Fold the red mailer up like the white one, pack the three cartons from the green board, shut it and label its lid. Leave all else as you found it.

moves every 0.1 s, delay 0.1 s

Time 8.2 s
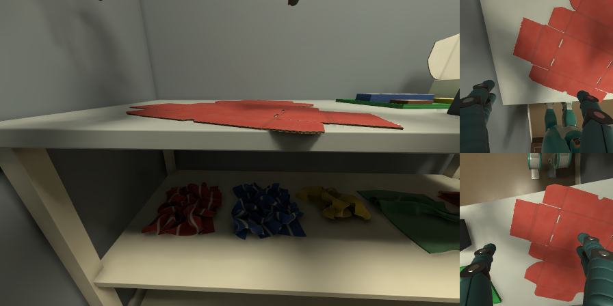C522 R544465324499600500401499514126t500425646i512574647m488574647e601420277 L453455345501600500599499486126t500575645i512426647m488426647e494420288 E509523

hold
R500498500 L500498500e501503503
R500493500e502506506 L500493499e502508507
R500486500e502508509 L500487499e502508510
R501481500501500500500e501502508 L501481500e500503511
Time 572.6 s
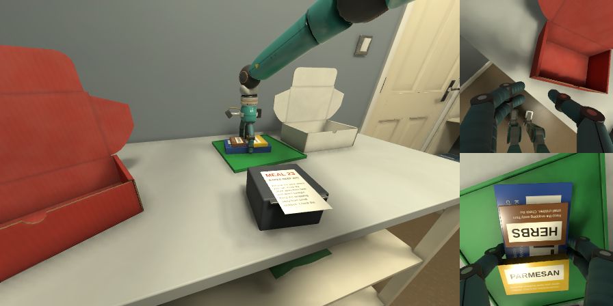C525 R517555390500600500487500599088t500446645i512553647m488551647e560464337 L418525259484590542558474577036t500527645i512474646m488474646e405429179 E454525

Rt500503500i500496500m500497500
Rt500507500i500493500m500494500
Rt500509500i500493500m500493500
Rt500510500i500492500m500491500
Ri500492500
Rt500510500i500492500
hold
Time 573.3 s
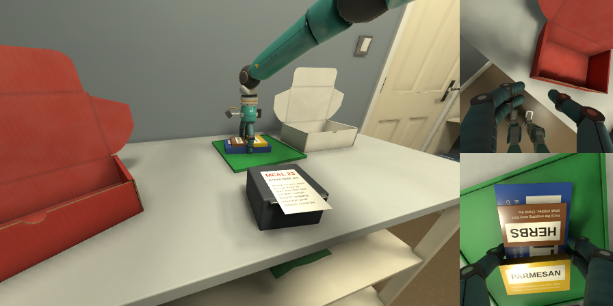C525 R517555390500600500487500599085t500448645i512550647m488549647e560464337 L418525259484590542558474577036t500527645i512474646m488474646e405429179 E454525

hold
hold
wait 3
R500494500
R500488500
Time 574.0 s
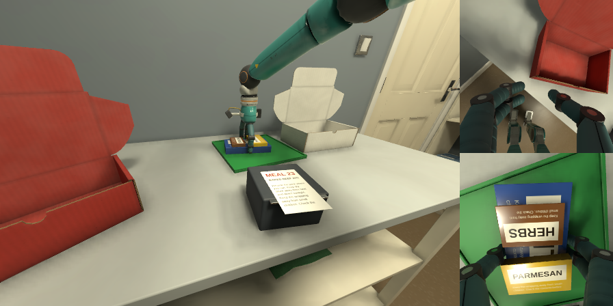C525 R517554389501600500487500599085t500448645i512550647m488549647e560464337 L418525259484590542558474577036t500527645i512474646m488474646e405429179 E454525

R499483501
R499481500
R500478499
R500476500
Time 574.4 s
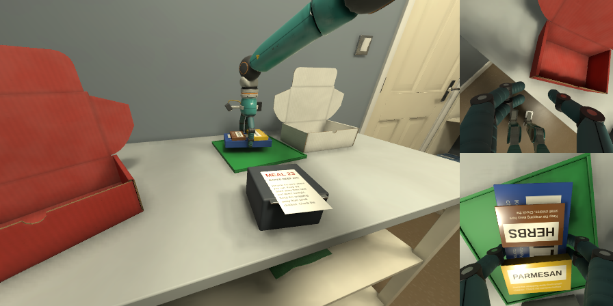C525 R517546390500600500487500599085t500448645i512550647m488549647e562459337 L418525259484590542558474577036t500527645i512474646m488474646e405429179 E454525

R500484500
R500494500
hold
hold
R489490489500498500500
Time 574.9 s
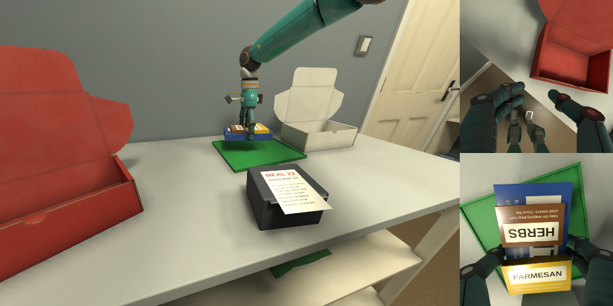C525 R517542390500600500487500599085t500448645i512550647m488549647e563458336 L418525259484590542558474577036t500527645i512474646m488474646e405429179 E454525

R478481477500495500500
R472477472500494501500e498480496
R473479472500495500500e496483497
R472480472500494500500e494486497
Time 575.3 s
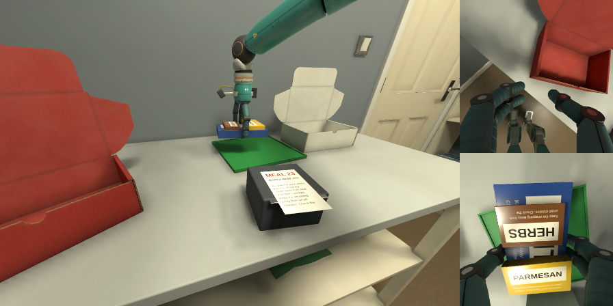C525 R508535380500600500481500598085t500448645i512550647m488549647e563451335 L418525259484589542558474577036t500527645i512474646m488474646e405429179 E454525

R472484471499493500500
R470485471500492501500
R471493469500492500500
R470495469500491500500
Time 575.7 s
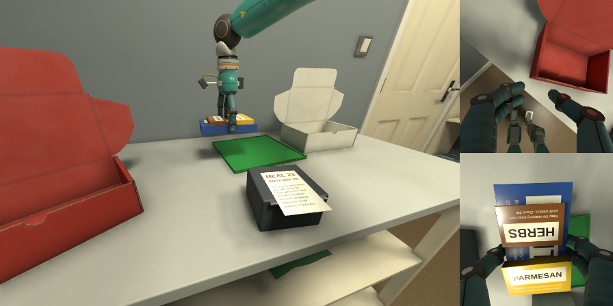C525 R498530369500600500472500596085t500448645i512550647m488549647e560448334 L418526259484590542558474577036t500527645i512474646m488474646e405429179 E454525

R470497469499490500500
R470499469499490500500e478496499
R470500468500490500500e478495498
R470499468500490500500e478497497
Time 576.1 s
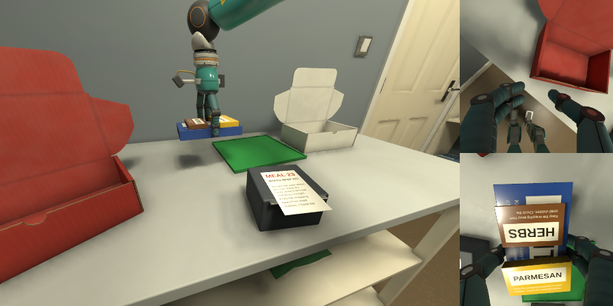C525 R483529354500600500457500590085t500448645i512550647m488549647e550446334 L418526259484590542558474577036t500527645i512474646m488474646e405429179 E454525

R470498469500490500500e477498496
R470499469500490500500e475497495
R471501468499491500500
R470499469499492501500
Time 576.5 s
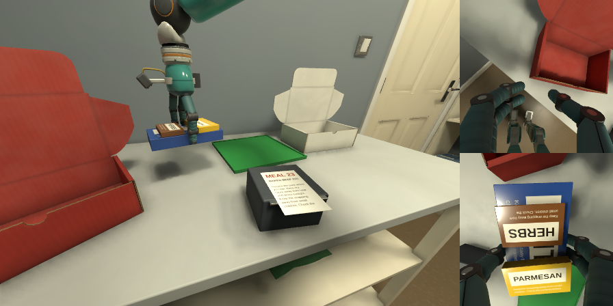C525 R470529340500600500444500583085t500448645i512550647m488549647e539445332 L418526259484590542558474577036t500527645i512474646m488474646e405429179 E454525

R470498469500493501500
R470499469500494500500
R469499470500496500500
R469499470500497500500
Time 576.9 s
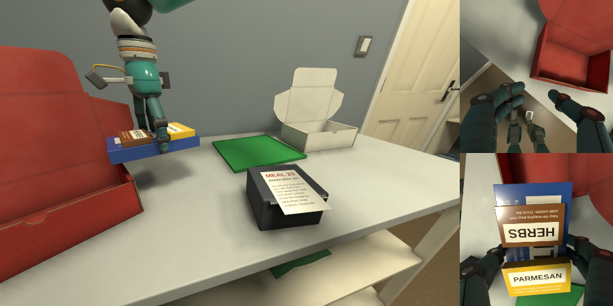C525 R457528327500600500436500577085t500448645i512550647m488549647e527446328 L418525259484590542558474577036t500527645i512474646m488474646e405429179 E454525

R469499470500497500500e468500485
R469499469e468500483
R469499470500498501500e469502482
R470500470500497501500
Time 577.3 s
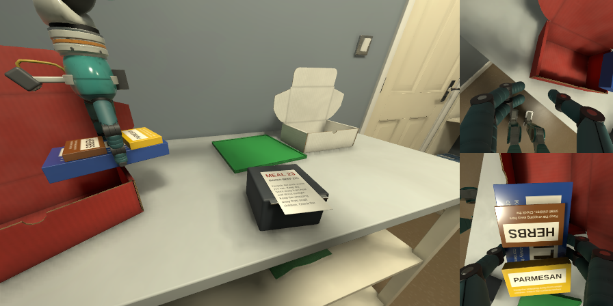C525 R444528313500600500433500574085t500448645i512550647m488549647e513447321 L418525259484590542558474577036t500527645i512474646m488474646e405429179 E454525

R470499470500497500500
R470500470500498500500
R471499472500498500500
R482499482
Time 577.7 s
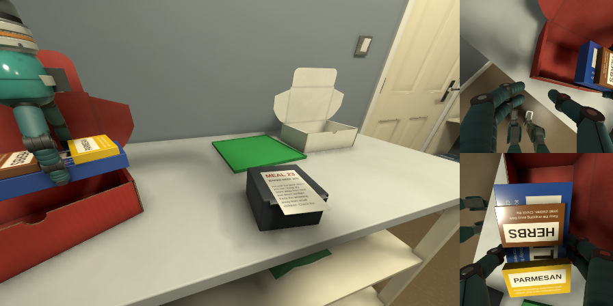C525 R432529302500600500430500572085t500448645i512550647m488549647e504449314 L418526259484590542558474577036t500527645i512474646m488474646e405429179 E454525

R494499494
R500499501500500501500
hold
E503501
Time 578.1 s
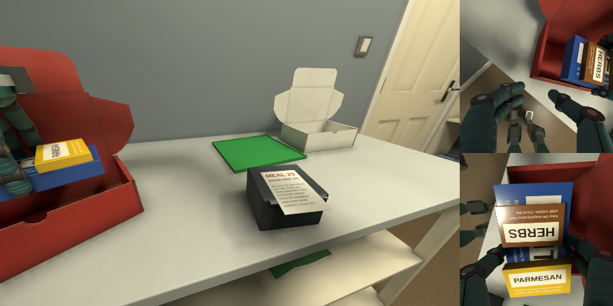C525 R428529297500600500430500571085t500448645i512550647m488549647e499451310 L418526259484590542558474577036t500527645i512474646m488474646e405429179 E454525

E518502
E547503
E582505
E610507
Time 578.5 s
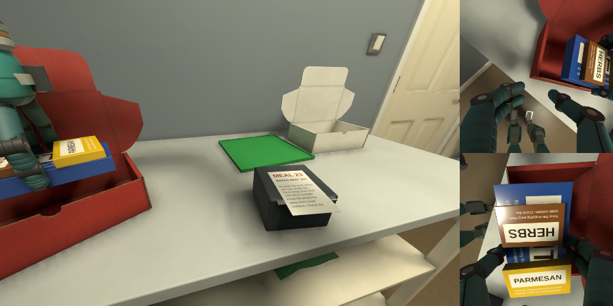C525 R436528305500600500438500578085t500448645i512550647m488549647e509450310 L422525268489590543566474570036t500527645i512474646m488474646e400429190 E460525

E625508
E622508
E602507
E568505
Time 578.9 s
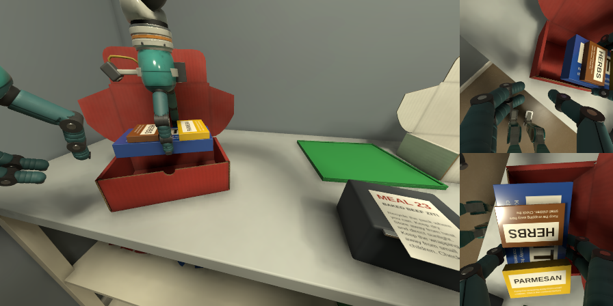C527 R483528328500600500484500599085t500448645i512550647m488549647e549450296 L452525302512590543592474529036t500527645i512474646m488474646e395428245 E490527

hold
hold
hold
hold
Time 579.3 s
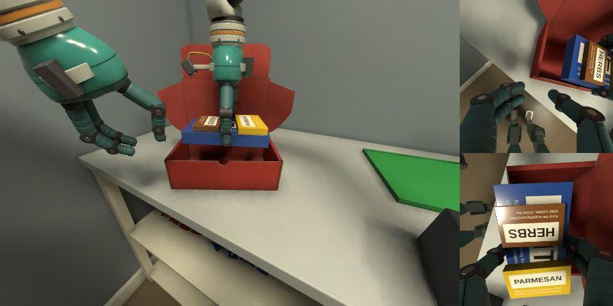C528 R501527329500600500502500600085t500448645i512550647m488549647e560449287 L466524309519590540596474513036t500527645i512474646m488474646e400428263 E500528

hold
hold
R499508516
R499517530
R500525523
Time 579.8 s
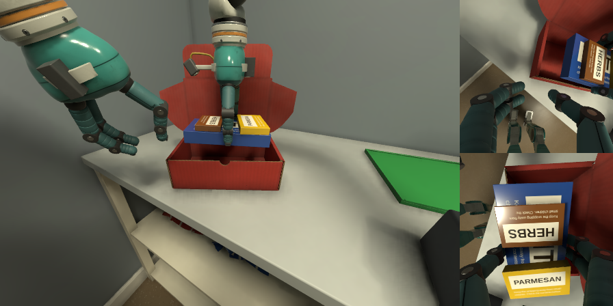C528 R501530334500600500502500600085t500448645i512550647m488549647e556455288 L466524310519590540596474512036t500527645i512474646m488474646e400428264 E500528

R500527510500499499500
R500527502
R500526500
R500525500
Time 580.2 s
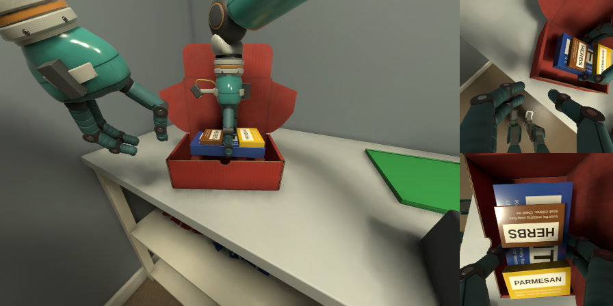C528 R500541338500600500501500600085t500448645i512550646m488549647e552463288 L466524310519590540596474512036t500527645i512474646m488474646e400428263 E500528

R500525500
R500522500
R500517500
R500512500
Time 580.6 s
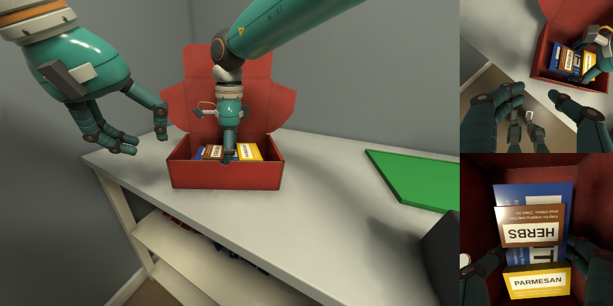C528 R501552338500600500501500600085t500448645i512550646m488549647e550470288 L466524310519590540596474512036t500527645i512474646m488474646e400428263 E500528

R500509500
R500505500
hold
hold
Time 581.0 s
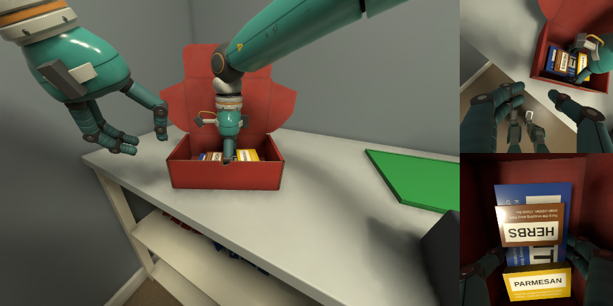C528 R500555339500600500501500600085t500448645i512550647m488549647e550472288 L466524310519590540596474512036t500527645i512474646m488474646e400428263 E500528

R500500500t500507500i500494500m500494500
Rt500502500i500498500m500498500
Rt500499500i500501500m500501500
Rt500498500i500502500m500502500
Rt500497500i500504500m500504500
Rt500496500i500505500m500504500
Rt500494500i500507500m500507500
Rt500496500
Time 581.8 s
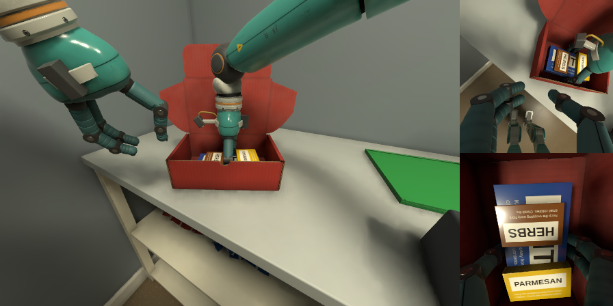C528 R500555339500600500501500600095t500442645i512555647m488554647e550472288 L466524310519590540596474512036t500527645i512474646m488474646e400428263 E500528

hold
hold
Ri500502500m500502500
Rm500503500
Ri500502500
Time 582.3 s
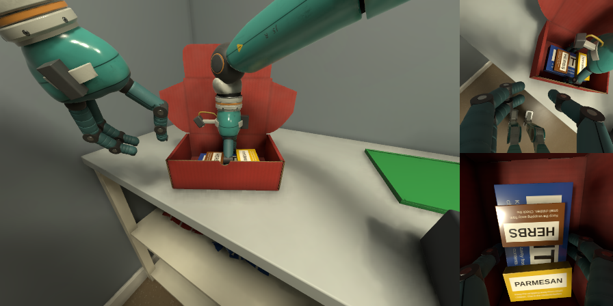C528 R500555338500600500501500600101t500440645i512558647m488558647e550472288 L466524310519590540596474512036t500527645i512474646m488474646e400428263 E500528

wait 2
Rm500501499
hold
Ri500501499
hold
R500498500
R500491500m500502500
R500483500
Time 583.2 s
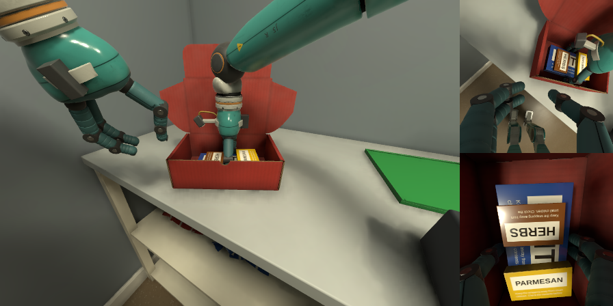C528 R500554338500600500501500600102t500440645i512559646m488559646e550470288 L466524310519590540596474512036t500527645i512474646m488474646e400428263 E500528

R500477500
R500474500i500500501e504480501
R500469500e504477500
R501466499i500499500
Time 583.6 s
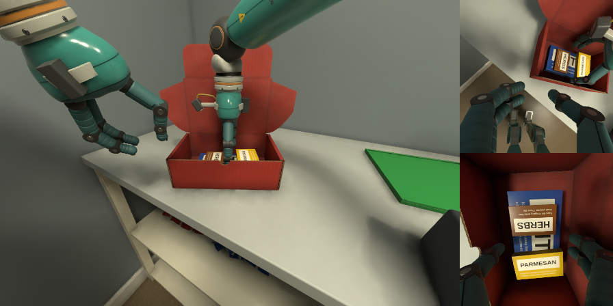C528 R500544338500600500501500600102t500440645i512559646m488560647e552465288 L466524310519590540596474512036t500527645i512474646m488474646e400427263 E500528

R499464493i500499500m500499500
R500467486
R499467483
R499469484
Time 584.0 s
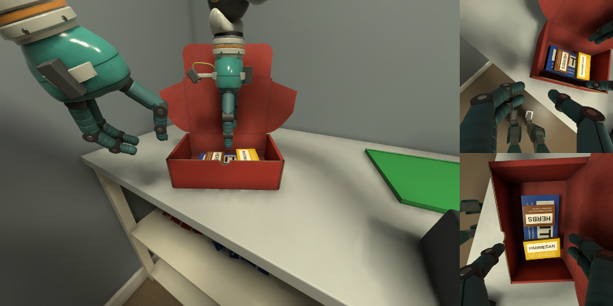C528 R500527334500600500501500600102t500440645i512558647m488559646e557451288 L466524310519590540596474512036t500527645i512474646m488474646e400428264 E500528

R500481490
hold
hold
hold
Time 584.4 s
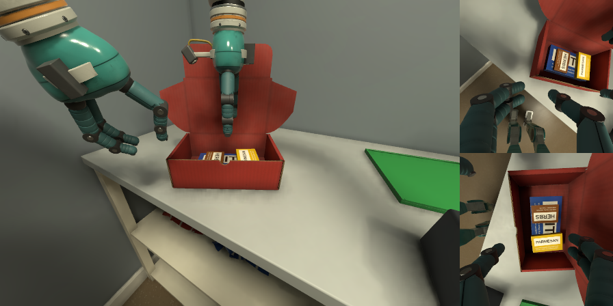C528 R501522331500600500501500600102t500440645i512558647m488559646e559448287 L466524310519590540596474512036t500527645i512474646m488474646e400428264 E500528

R511495500500500503500t500504500i500496500m500495500 L496494505502508500500
R523490500500500506500t500512500i500488500m500488500 L492489510503516501500e483504488
R529487500501500507500i500488500m500488500 L490487513504518501500
R528489500500500506500t500509500i500488500m500488500 L490488513503518501500
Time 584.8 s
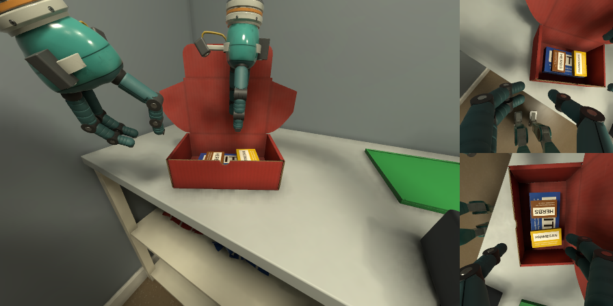C528 R508519331494600501501500600084t500449645i512550647m488550646e570445286 L464521313525588539597475494036t500527645i512474646m488474646e394429259 E500528

R527489501500500506500t500505500i500488500m500488500 L490488513503519501500
R527488501500500506500t500504500i500488500m500488500e532493491 L490488513504519501500
R528488501500500506500t500505500i500488500m500488500 L490488513504519502500
R527488500500500506500t500508500i500488500m500488500 L491488513504519502500
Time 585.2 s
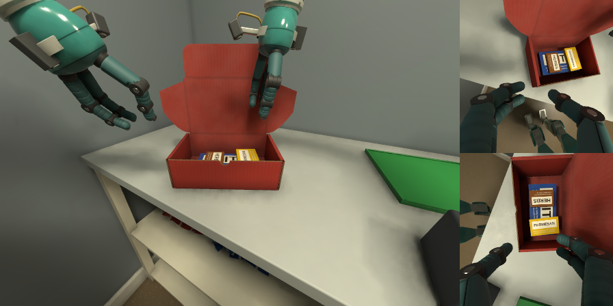C528 R519515332486599501501500600068t500454645i512538647m488538646e581443283 L460516318533587536593477470036t500527645i512474646m488474646e391429256 E500528

R527488501500500506500t500509500i500490500m500490500 L491487513504519501500
R528489501500501506500t500512500i500495500m500495500 L490488512504519501500
R528489500500500506500t500512500i500496500m500496500 L491488512504519501500
R528488501500500506500t500503500i500497500m500497500 L491488513504519502500
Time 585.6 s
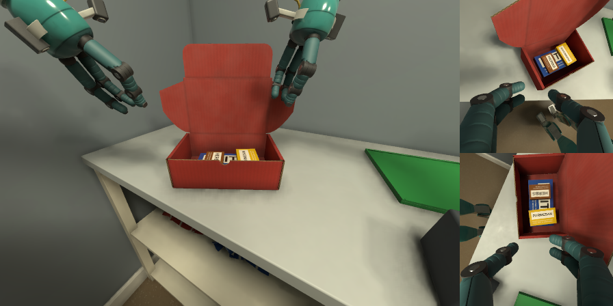C528 R532509332475597501502499600045t500466646i512528647m488528647e597443277 L456510324542586529579482441036t500527645i512474646m488474646e385435254 E500528

R528488501500500506500t500512497i500487497m500487497 L491488513504519502500
R527489501500500506500t500503500i500498500m500498500 L491488513503519501500
R524490501500500505500t500514497i500491498m500492498e517499488 L491488514503519501500
R521492502500500505500t500499501i500506501m500506501e513499490 L492489514504519502500e505504509
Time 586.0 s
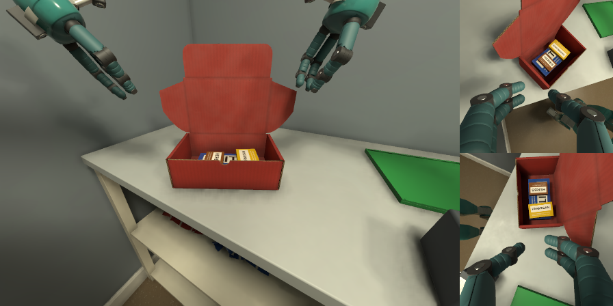C528 R543504332467594501502499600030t500474644i512521646m488522646e607444271 L452504329547586521559486421036t500527645i512474646m488474646e384439256 E500528

R517493504500500505500t500498501m500505501 L493490515505518502500
R515494507500500504500 L494490517505518502500
R512495511500501504500 L497493520505518502500
R508497515501501505500 L500494524505518502500
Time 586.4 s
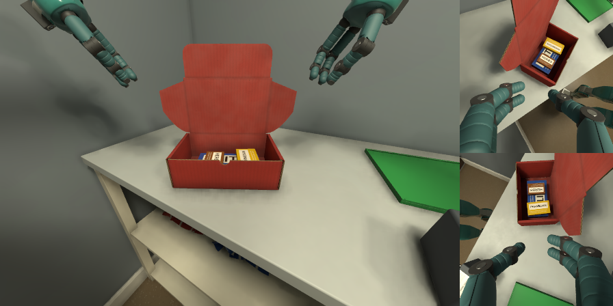C528 R549501335460592502503499600036t500473645i512526646m488526646e610445269 L449500337550586514536494407036t500527645i512474646m488474646e388442262 E500528

R502500524502501505500 L504498530506518502500
R496502534502501505500 L509501536508517502500
R490506539502501505500 L513505538509516502500
R487509537502501505500 L515508536508514502500
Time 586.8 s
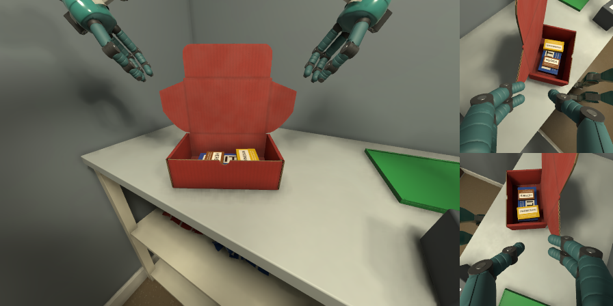C528 R549501347454588504504497600037t500473645i512526646m488526646e606448273 L452500349551586509514503401036t500527645i512474646m488474646e397446271 E500528

R487514524502501503500 L514513524505508502500
R489517511 L512517510502503501500e516507509
R489518503 L511517503
R490517501 L509517502
